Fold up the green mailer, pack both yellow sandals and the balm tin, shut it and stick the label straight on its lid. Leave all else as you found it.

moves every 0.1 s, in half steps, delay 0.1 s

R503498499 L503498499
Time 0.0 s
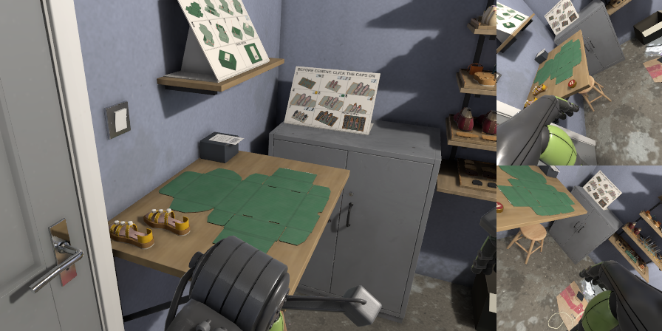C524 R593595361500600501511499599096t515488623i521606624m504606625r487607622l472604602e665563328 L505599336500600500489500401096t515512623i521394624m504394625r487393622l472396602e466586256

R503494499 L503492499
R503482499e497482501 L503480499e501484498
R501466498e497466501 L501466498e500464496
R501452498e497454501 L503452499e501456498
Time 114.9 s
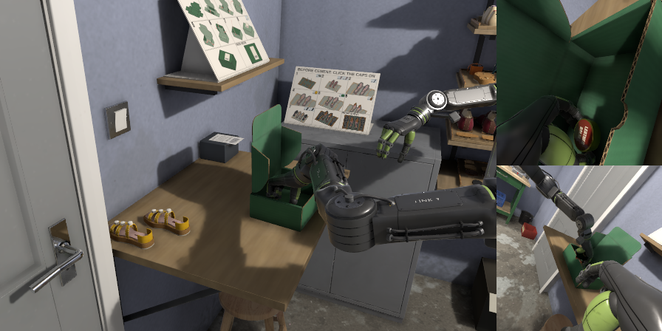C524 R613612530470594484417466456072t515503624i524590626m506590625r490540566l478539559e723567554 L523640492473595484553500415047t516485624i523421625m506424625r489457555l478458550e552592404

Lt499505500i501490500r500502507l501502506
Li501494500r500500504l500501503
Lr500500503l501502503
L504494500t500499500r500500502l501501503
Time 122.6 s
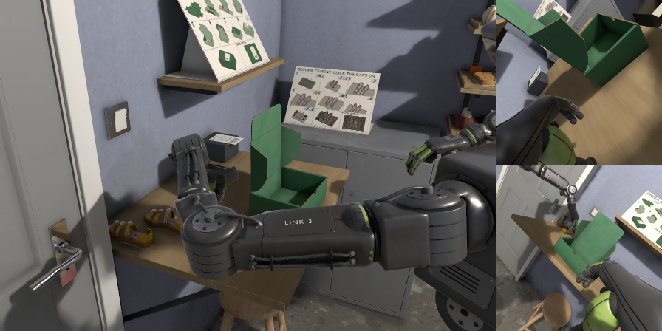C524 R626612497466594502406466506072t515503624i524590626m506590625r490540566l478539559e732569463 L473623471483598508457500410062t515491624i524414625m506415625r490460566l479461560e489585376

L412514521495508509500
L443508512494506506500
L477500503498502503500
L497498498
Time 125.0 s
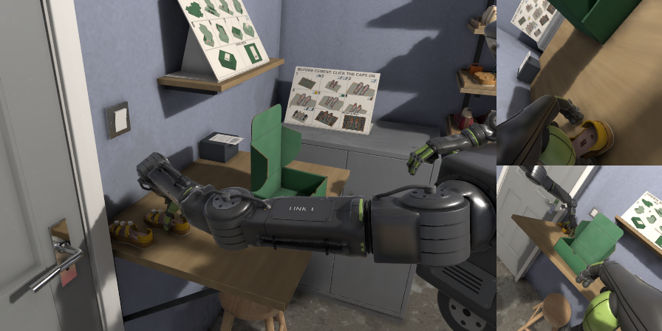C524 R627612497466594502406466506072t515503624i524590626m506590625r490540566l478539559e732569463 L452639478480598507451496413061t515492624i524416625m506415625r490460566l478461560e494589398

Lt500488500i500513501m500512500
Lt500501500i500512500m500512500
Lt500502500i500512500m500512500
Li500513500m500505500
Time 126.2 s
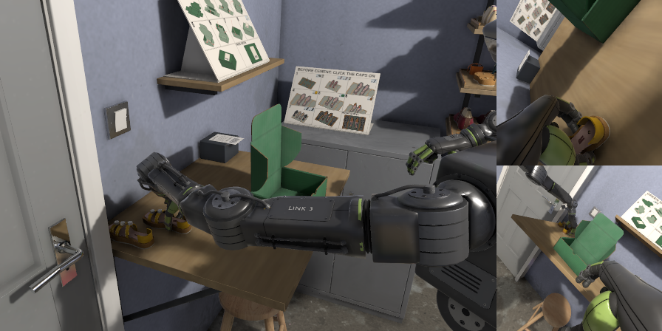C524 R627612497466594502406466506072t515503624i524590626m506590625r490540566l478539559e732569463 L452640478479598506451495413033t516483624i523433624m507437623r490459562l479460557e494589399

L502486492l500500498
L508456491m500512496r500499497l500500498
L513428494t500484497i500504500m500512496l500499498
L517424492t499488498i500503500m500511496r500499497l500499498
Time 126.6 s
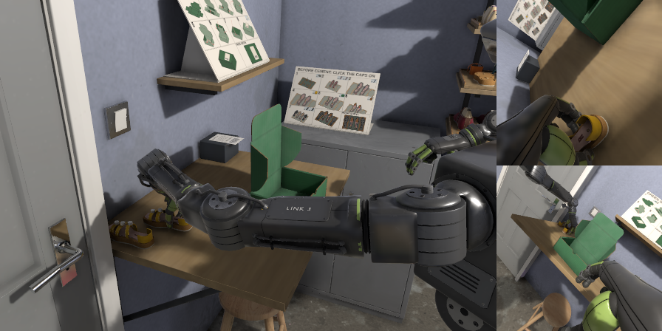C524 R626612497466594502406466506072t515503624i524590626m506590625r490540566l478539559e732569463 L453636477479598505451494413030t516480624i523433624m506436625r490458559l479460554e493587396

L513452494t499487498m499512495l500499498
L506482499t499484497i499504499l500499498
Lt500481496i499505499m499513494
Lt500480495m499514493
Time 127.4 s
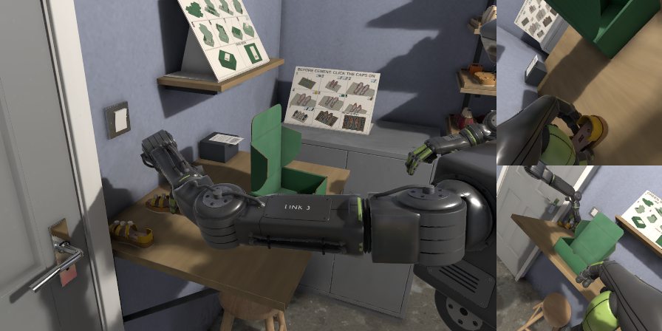C524 R626612497466594502406466506072t515503624i524590626m506590625r490540566l478539559e732569463 L457626476479598503455493411030t516480624i523434625m506437625r490457556l478458551e491584390

L586482471498466499500e490490435
L591482471498464499500t499478495i500506499e494488449
L589480473499464497500e496486460
L591480471499466497500
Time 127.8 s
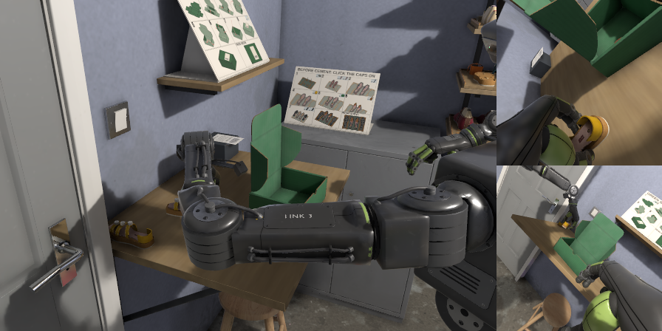C524 R626612497466594502406466506072t515503624i524590626m506590625r490540566l478539559e732569463 L475623470478598497478492403029t516480624i523435625m506438625r490457556l478458551e488582375

L589482470498464496500t499480495i499505498m499515493
L589482470498464496500t499481496
L589482470497464498500i499504499m499514493
L589482470497464498500m499515493
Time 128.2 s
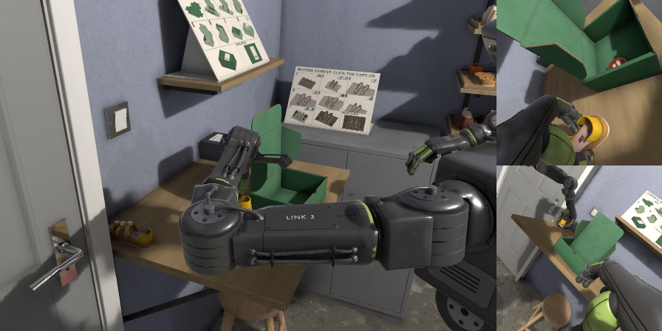C524 R626612497466594502406466506072t515503624i524590626m506590625r490540566l478539559e732569463 L494620463481598490504491401029t516481624i523434625m506438625r490457556l478458551e488579371

L589484470498464496500t499479496i500505499
L581486494498464496500
L573492531497464498500e512492599
L568498558497464498500e525492623
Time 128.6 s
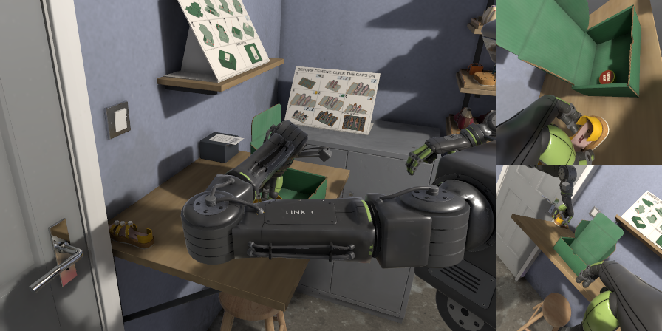C524 R626612497466594502406466506072t515503624i524590626m506590625r490540566l478539559e732569463 L512617459486598484530489405030t516481624i523434625m505438625r490457556l478458551e488579378

L565498566497464498500t499481496e533496621
L564498568498464499500e546496620
L565500566498464499500t498488498i500501500m501511495r500500499e555494613
L566498564498464499500e560470605
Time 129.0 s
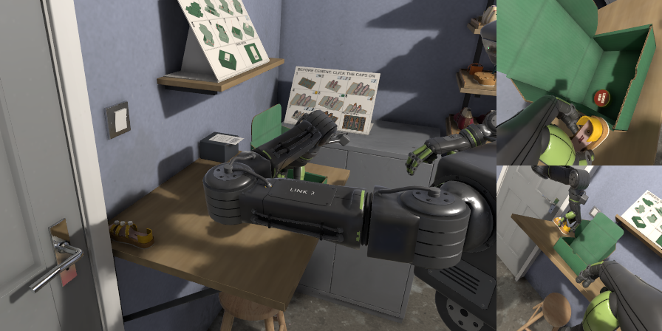C524 R626612497466594502406466506072t515503624i524590626m506590625r490540566l478539559e732569463 L526617473491597479555487417030t516481625i523434625m505438625r490457556l478458551e495578404

L565500563497464498500m500511495e566446592
L555498567498464499500t499486497m499512494e573446584
L543502571498464499500t499484497i500503499m499513494e576468575
L523504577498466499500t499483496m499514493
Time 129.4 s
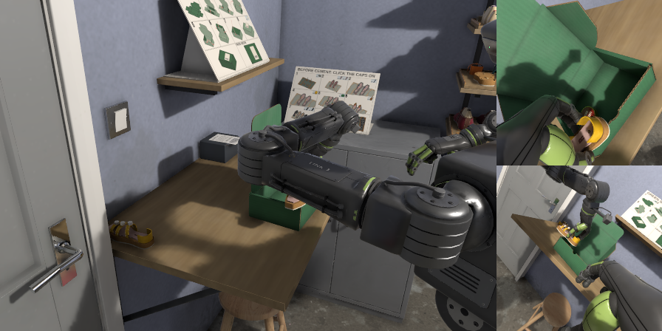C524 R627612497466594502406466506072t515503624i524590626m506590625r490540566l478539559e732569463 L540617487498597475575485436031t515482625i523434625m506437625r490457555l478458551e509569425

L501510583498466499500t499481496i500504499
L489510580498468499500t500480496m499515493
L487510572500470500500t500479496i499504499
L487508563499474502500t500478495m499516492
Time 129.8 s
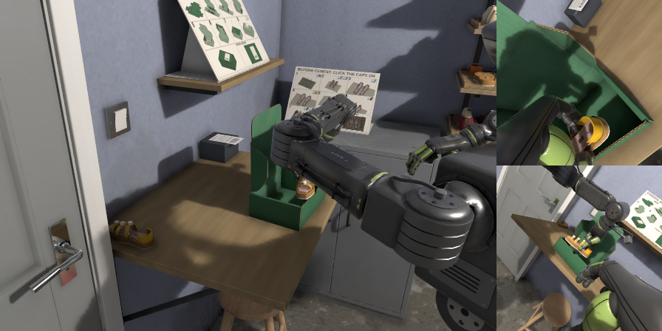C524 R627612497466594502406466506072t515503624i524590626m506590625r490540566l478539559e732569463 L543619505506596474589483457030t515482624i524434625m506438625r490457555l478458551e527569439

L491506537500484500500t500479495
L495502511
L495498497502500501500t500483496i500503499m500514493
Lt499486498i500501500m500512495
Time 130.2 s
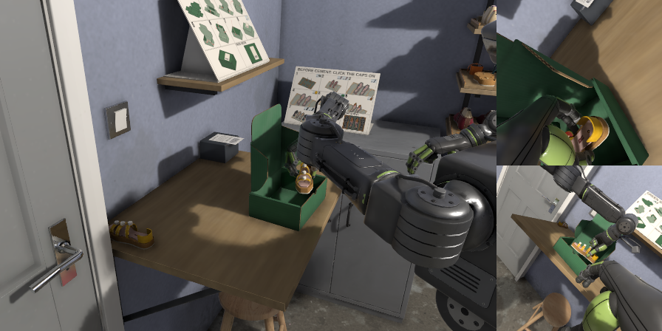C524 R627612497466594502406466506072t515503624i524590626m506590625r490540566l478539559e732569463 L542620515509596474593482469030t515481624i523434625m506438625r490457555l478458551e539570445

L496502495
L496530495t499484497i500502500m499513494
L494562494
L497568493
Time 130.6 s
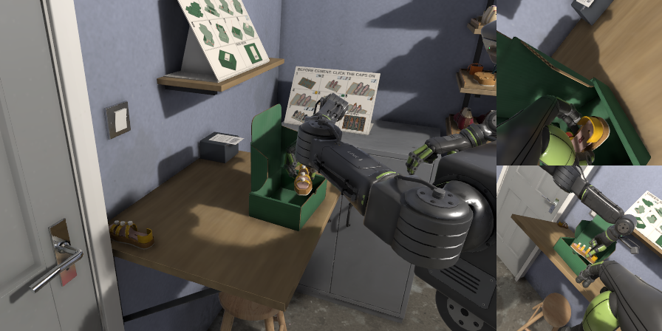C524 R627612497466594502406466506072t515503624i524590626m506590625r490540566l478539559e732569463 L541623514509596474594483469031t515482625i523434625m507438625r490457555l478458551e538572445

L502558497t499485498i500501500m499512495e508530502
L506548499e514524504
L506544499e516522505
L503526499t499487498m499511495
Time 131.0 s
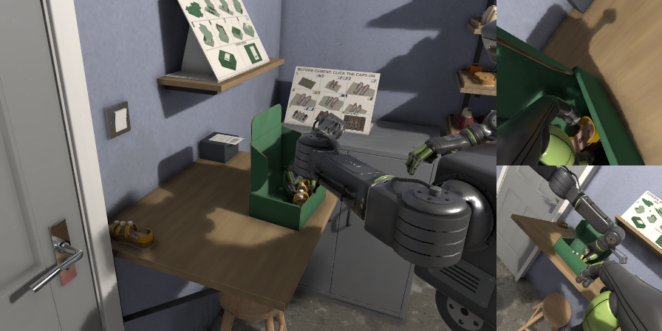C524 R627612497466594502406466506072t515503624i524590626m506590625r490540566l478539559e732569463 L541636514509596474593483469031t515482625i524434625m507437625r490457555l478458551e539579445

L502510497t500488498i500499500
Lt500486497m499511495
L502508497499500497500t500484497m499512495
L498498499500500500500t500481496i500501500m499513494
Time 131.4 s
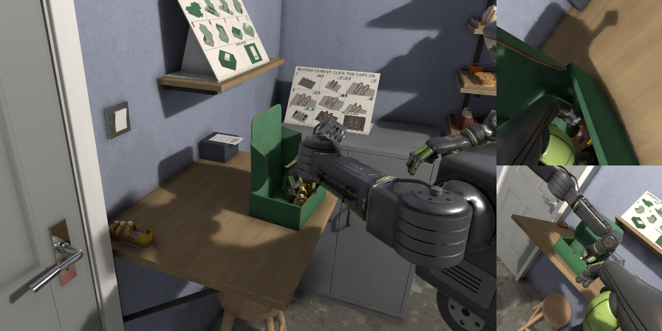C524 R627612497466594502406466506072t515503624i524590626m506590625r490540566l478539559e732569463 L541639515508597475594484469031t515483625i523435625m507438625r490457555l478458551e539580445

hold
hold
hold
hold
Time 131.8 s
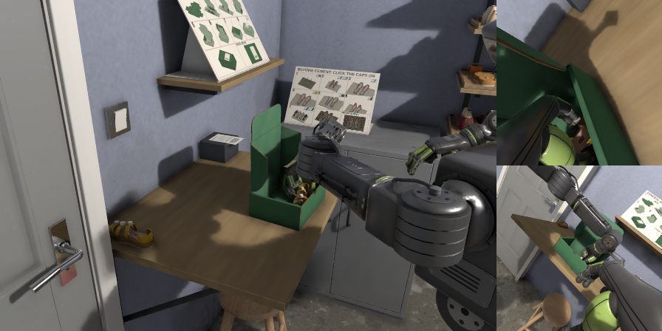C524 R627612497466594502406466506072t515503624i524590626m506590625r490540566l478539559e732569463 L541639515508597475594485469030t515482625i523435625m507438625r490457555l478458551e539580445

L499498497500500500500
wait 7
Lt500484497i500501500m499512494
Lt500493499m499506498
Lt500501500i500499500m500499500
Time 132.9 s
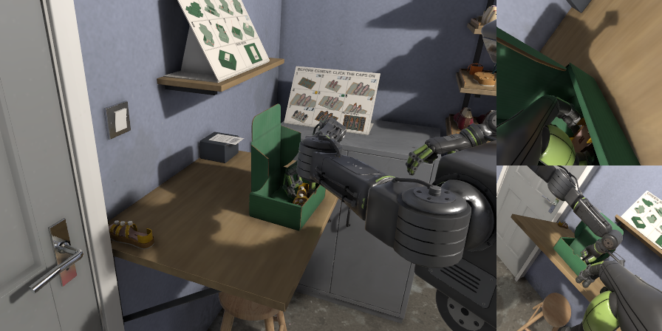C524 R627612497466594502406466506072t515503624i524590626m506590625r490540566l478539559e732569463 L541639515507597475594485469030t516482625i523435625m507438625r490457555l478458551e540580445

Lt500503500i500497500m500497500
Lt500504500i500495500m501495500
Lt500505499i500489500m500486499r500501502l500501501
Lt499504500i501488501m500487500r500502506l501502505
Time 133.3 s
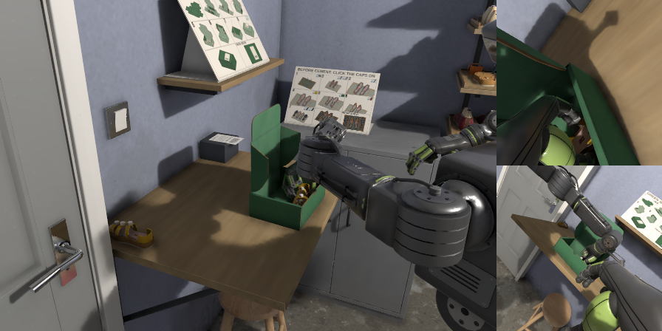C524 R627612497466594502406466506072t515503624i524590626m506590625r490540566l478539559e732569463 L541639515507597475594485469036t516485625i523433625m507435625r490457555l478458551e540580445

Lt499499500i501487501m499491500r500501505l500501504
Lt500495500i501489501r500500505l501501503
L497486493499500497500t500495500i501490501r500501505l501502503
L496466491498500496500l501502503
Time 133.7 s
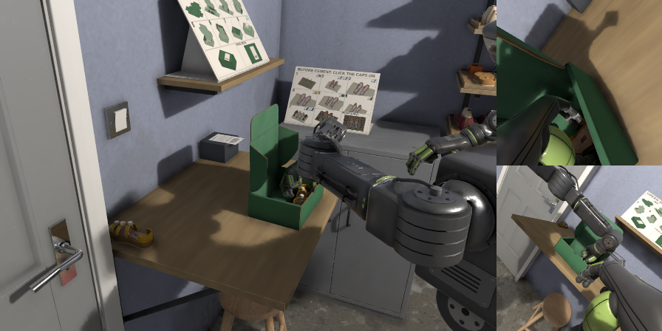C524 R627612497466594502406466506072t515503624i524590626m506590625r490540566l478539559e732569463 L541638515507597475594485469048t515487624i523425625m506423625r490459561l478460555e540580445

L496448491i501500500r500501503
L494438491i500505500r500500502
L493434493i500506500l500499501
L493436493i499504500
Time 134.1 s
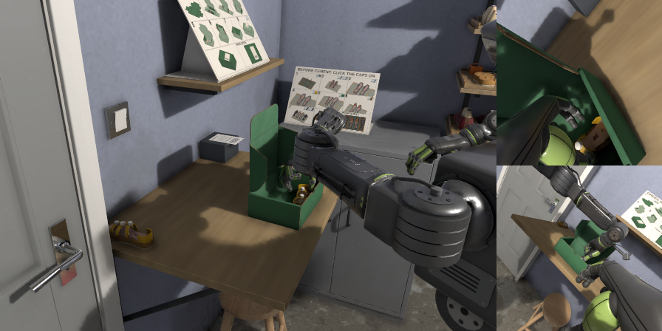C524 R626612497466594502406466506072t515503624i524590626m506590625r490540566l478539559e732569463 L540629514509596474594483469048t515484624i524419626m506423625r490460565l479462558e537575444

L494456494l500499501
L498480496
hold
hold
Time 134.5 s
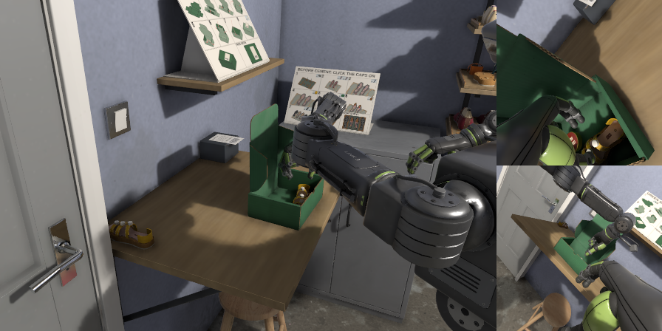C524 R627612497466594502406466506072t515503624i524590626m506590625r490540566l478539559e732569463 L539620513509596474593483469046t515484624i524423626m506423625r490460566l478461559e536571444

hold
hold
L499498494
L497498493
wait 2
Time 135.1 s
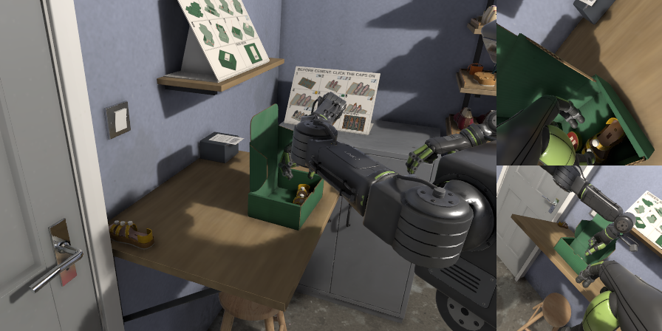C524 R627612497466594502406466506072t515503624i524590626m506590625r490540566l478539559e732569463 L539620513509596474593483469046t515484624i523423626m506423625r490460566l478461559e536571444

hold
L497494467503510502500t500508500i500492500m500492500
L494492438504522505500e420486458
L487490417504526505500
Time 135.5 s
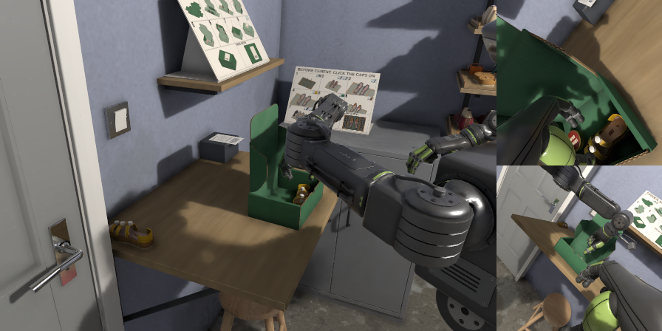C524 R627612498466594502406466506072t515503624i524590626m506590625r490540566l478539559e732569463 L539620509506597475592485464053t515487625i523419626m506419625r490460566l478461559e532571442

L488488406504530505500
L488488397504534505500
L488488394504536505500
L485488395503538507500
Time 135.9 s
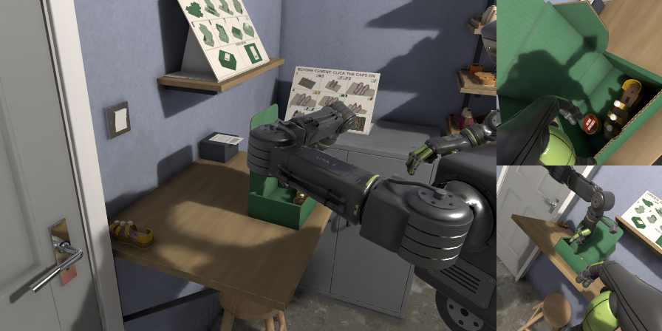C524 R626612497466594502406466506072t515503624i524590626m506590625r490540566l478539559e732569463 L536618489496597478582490443061t515492624i524415626m506415625r490460566l478461559e512568428

L477488399503538507500
L463492407503536507500e437492400
L441496419503536507500e442492387
L424498430503536507500
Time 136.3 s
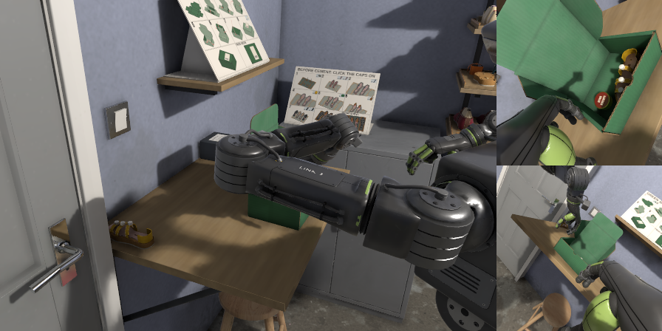C524 R627612497466594502406466506072t515503624i524590626m506590625r490540566l478539559e732569463 L529617469486598483563496423062t515492624i524415626m506415625r490460566l478461559e497567408

L418498435503536507500
L415500443505536508500
L408504467505536508500
L400508488505536508500
